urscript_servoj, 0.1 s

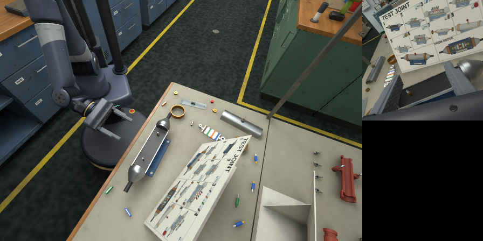R joints 10 18 123 104 55 51, 474 109 215, 64 70 -32, 68 -71 -17, 68. Torso joints 454. Base. Camera 849 149 785, -50 26 -83, 35 93 8
servoj([0.1722, 0.3112, 2.1397, 1.8097, 0.9600, 0.8931])
rq_move(97)
set_torso([0.454])
set_base([0.000, 0.000, 0.0000])

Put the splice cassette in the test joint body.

servoj([-0.0068, 0.3680, 2.0957, 1.9087, 0.7814, 0.8767])
set_base([0.000, 0.000, 0.0002])
